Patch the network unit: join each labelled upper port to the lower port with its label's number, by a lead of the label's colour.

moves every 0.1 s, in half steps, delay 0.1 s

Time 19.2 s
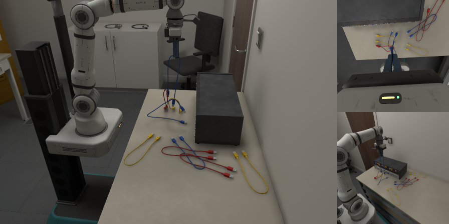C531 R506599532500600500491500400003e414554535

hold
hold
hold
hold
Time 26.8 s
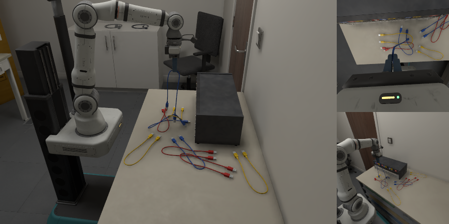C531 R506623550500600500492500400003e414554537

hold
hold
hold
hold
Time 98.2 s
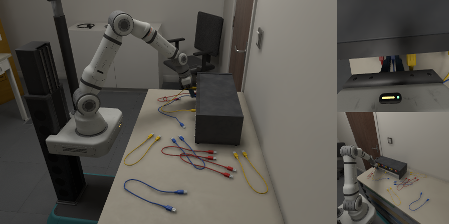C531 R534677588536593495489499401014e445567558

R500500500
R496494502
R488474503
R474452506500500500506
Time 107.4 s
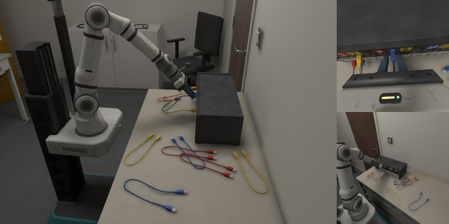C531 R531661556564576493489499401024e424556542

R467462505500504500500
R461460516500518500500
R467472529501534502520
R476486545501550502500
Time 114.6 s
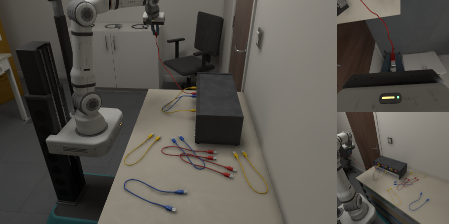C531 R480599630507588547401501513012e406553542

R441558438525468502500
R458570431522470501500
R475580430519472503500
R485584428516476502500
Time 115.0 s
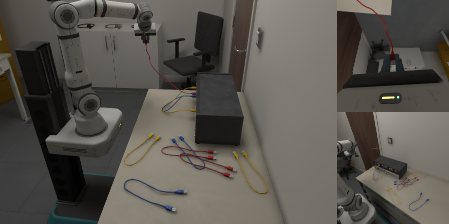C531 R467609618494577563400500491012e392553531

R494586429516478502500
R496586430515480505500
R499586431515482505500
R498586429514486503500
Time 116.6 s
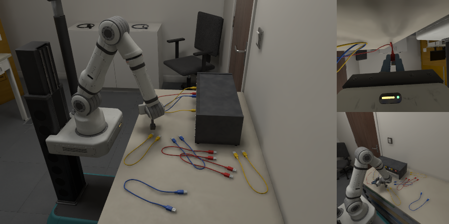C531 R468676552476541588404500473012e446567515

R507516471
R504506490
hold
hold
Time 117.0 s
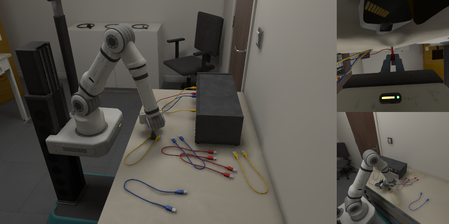C531 R470680545478539589403500476012e451571509

R500500500500500500522
hold
hold
hold
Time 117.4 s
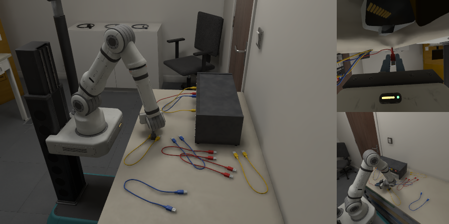C531 R470680545478539589403500476018e451572509

hold
hold
R501496497
R505476485
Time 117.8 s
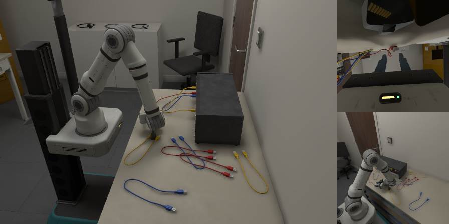C531 R470680545478539589403500476034e451571509

R505456472
R505454472496500500500
R507464480486502497500
R505480491471504493500
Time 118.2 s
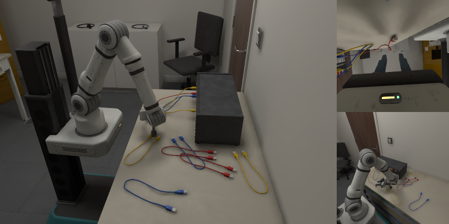C531 R471672540478542588403500476034e445568510

R501492502457504490500
R500500506443506489500
R501506508436506488500
R499508509434506487500
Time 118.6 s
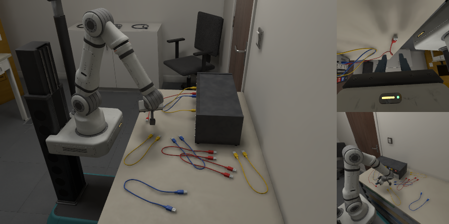C531 R472671540485571569402499480034e429558521

R499508507434504487500
R498506505436504488500
R499506503439504489500
R499506503441502490500
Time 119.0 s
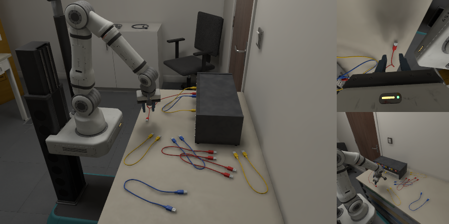C531 R472673541495596528401499483034e409553533

R499504503447502492496
R499504503451502492500
R498504501453500492500
R498504501454500493500
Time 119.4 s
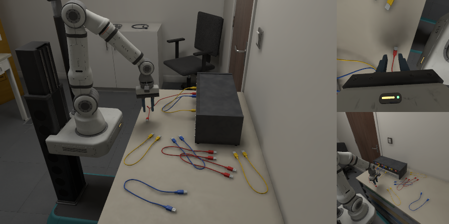C531 R472674542501599489401500484030e403553536

R498504501458502494500
R501506502462502492500
R498506501465500493500
R499508503470500495500
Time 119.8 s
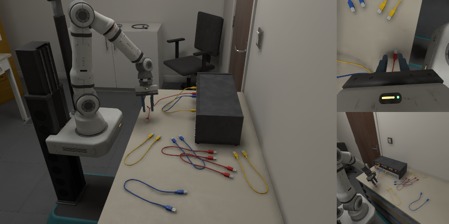C531 R472675542507591460401500484030e408553539

R499512503477502497500
R500508500486502497500
hold
hold
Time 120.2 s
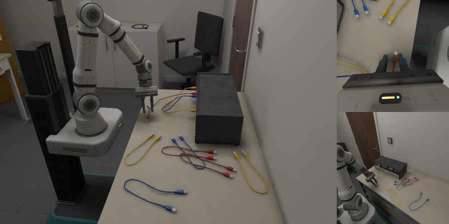C531 R472676543509584447401500485030e415554545

hold
hold
R494514500500512500500
R490528502500522500500
R493538503501522502500
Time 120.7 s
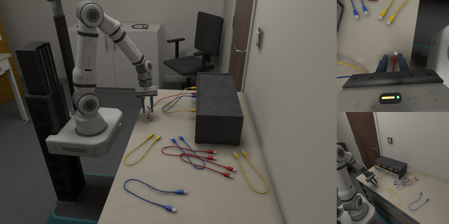C531 R471677543507584447401501488030e417555546

R494540500501518502500
R496534500500510500500
R498526501
R500514500
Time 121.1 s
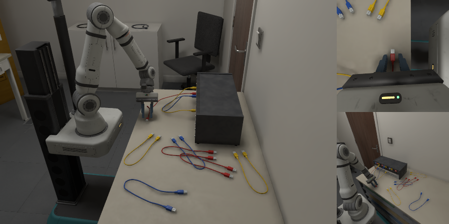C531 R470685543499584446400500501030e426558550

hold
hold
R500502500500500500470
hold
hold
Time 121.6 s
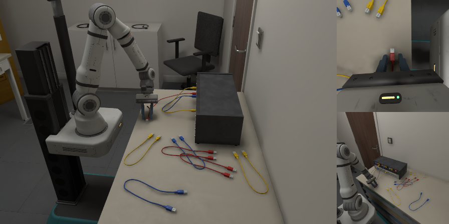C531 R470687543500584446400500501030e427558551

hold
hold
hold
hold
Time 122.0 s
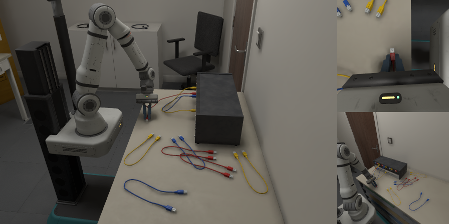C531 R470687543500584446400500501013e427558551

hold
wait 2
R505474502502494499500
R515446509503484501500
R530432524507466501500
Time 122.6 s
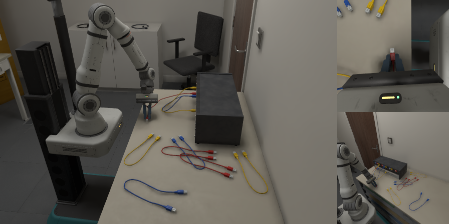C531 R470685543500585447400500499012e425557550

R549436544509448501500
R570444564510436502500
R582450576510432504500
R590458584509430505500
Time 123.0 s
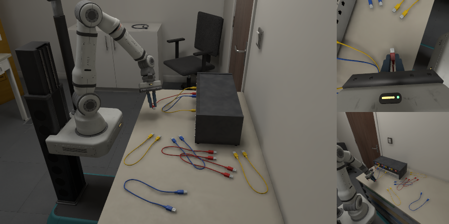C531 R480671552517588455406500465012e414554545

R591462587509430505500
R594466588507430506500
R596470588507428506500
R594476584504428505500
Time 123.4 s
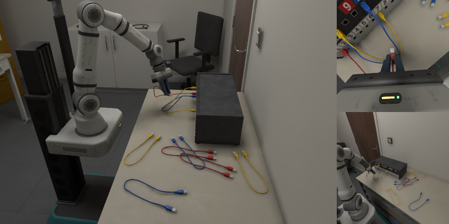C531 R500663570531591472435499424012e417555547

R591484577503432503500
R586496559503442501500
R576506542500456500500
R561508520500476500500
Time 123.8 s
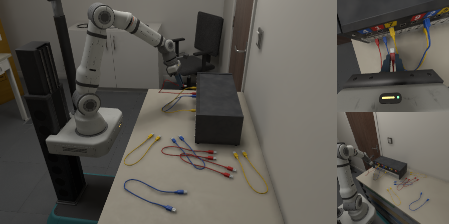C531 R519659586537593491479499402012e427558552

R543506504
R523502497
hold
hold
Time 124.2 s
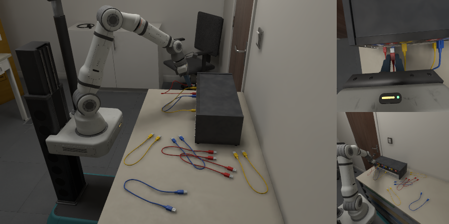C531 R529660589537593495489499401012e434561554

hold
hold
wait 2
R504500498
R514500498501498502500
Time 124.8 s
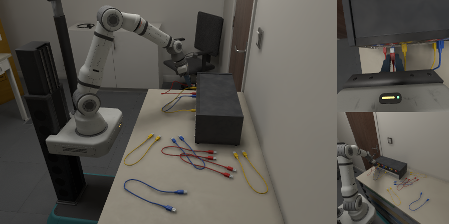C531 R529661589538593495489499401012e434561554

R521500498
R523500497
R523500499
R522500500
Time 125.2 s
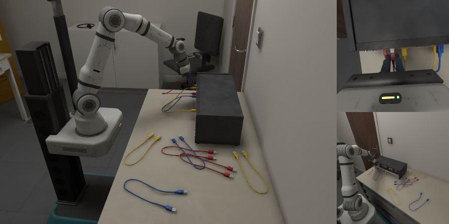C531 R532660588537593496490499400012e437562554

R515500500
R517502499
R517502499
hold
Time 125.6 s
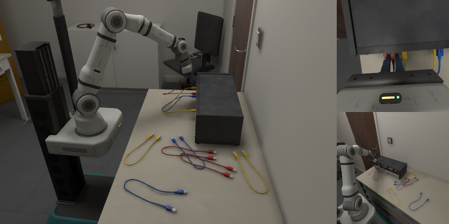C531 R534660588536593495490499401012e439563555

hold
hold
R513502501
hold
R515502500
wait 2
R501502502499500498500
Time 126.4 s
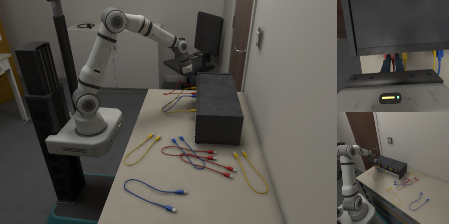C531 R534660588536593495490499401012e439563555

R498502501501500497512
R498502501501500497500
hold
hold
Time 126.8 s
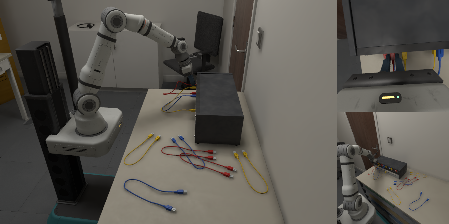C531 R534661588537593496490499401017e438563555

hold
hold
R498494501
R489476500
R479456496500498500500
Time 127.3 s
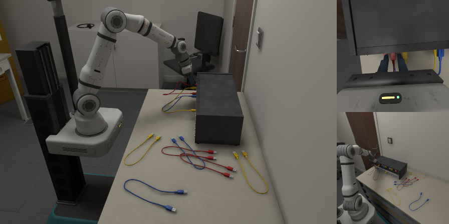C531 R534660588537593496490499401024e438563555

R466458475500486500500
R455476450499474503506
R444496424499464503500
R437512407501456502500
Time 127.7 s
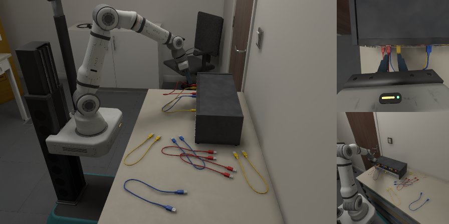C531 R527653583537593499499499400024e429558549

R433520398501456502500
R432522396498458501500
R432522396498460501500
R432524396500462500500
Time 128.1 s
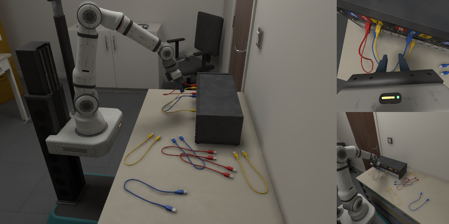C531 R513657562534593510530500405030e415554539

R430526397500464500500
R431526399499464498500
R431528399499464498500
R433530398501462497500
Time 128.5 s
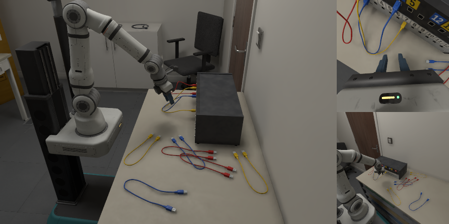C531 R498662540531593520555500416030e405553534

R433532398503462497500
R434532400505462496500
R436534405507462495500
R443536416507466495500
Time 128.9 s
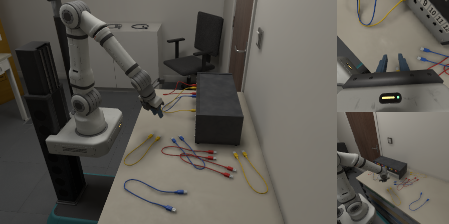C531 R483668519527591531575500434030e405553531

R460536441505474496500
R475532467504484498500
R489520485502492499500
R498508494
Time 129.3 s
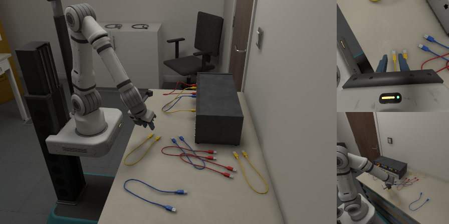C531 R474676506523589540586500449030e413554523

hold
R500500500
hold
hold
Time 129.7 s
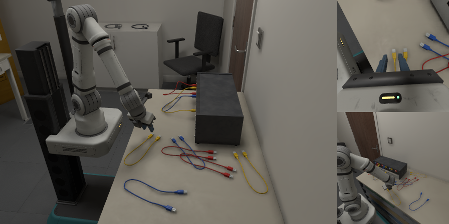C531 R474677505523588541587500450030e414555522

R504518498
R506536498
R506542498
R502536499
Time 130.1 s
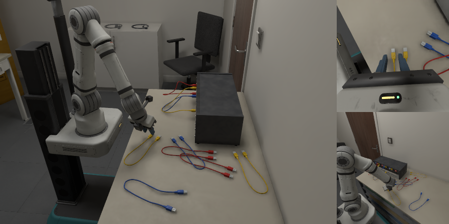C531 R474682505523588541587500450030e417556519

R500528500
R500520500
R498512501
R500504500
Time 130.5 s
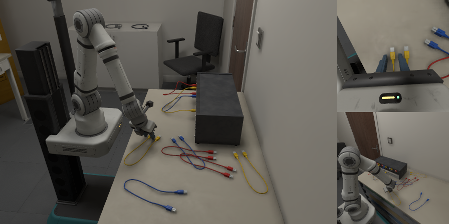C531 R475687505523588541587500451030e422557515

R500502500
R500502500498498501470
hold
R500502500500500500500
hold
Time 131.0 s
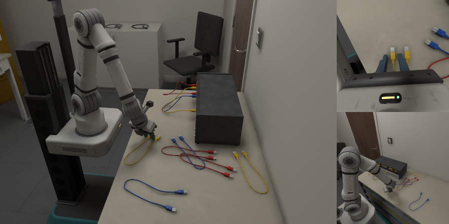C531 R474687505522589540587500451025e422558515

hold
hold
hold
hold
R505480507496502502500
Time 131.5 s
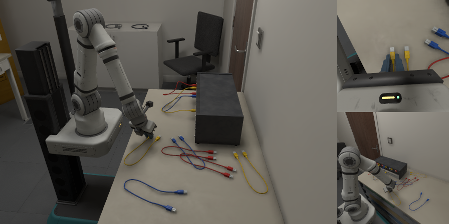C531 R474687505523588541587500451012e422558515

R509462516493506505500
R516464543485518511500
R525480570478530516500
R527490590480536515500
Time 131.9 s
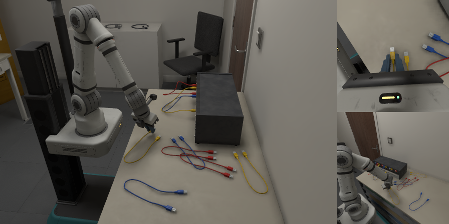C531 R477681511521593531582501443012e416555522

R525496596484538513500
R524496598489540511500
R527492604493542509500
R530484607497546508500
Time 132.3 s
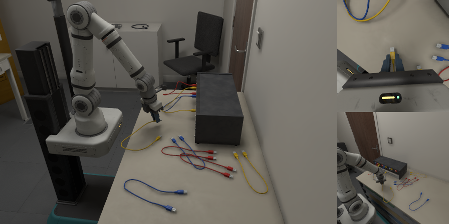C531 R483680532518597514563499422012e411553532

R537474608500550504500
R546468604502552499500
R560466596503554492500
R578478578504554483500
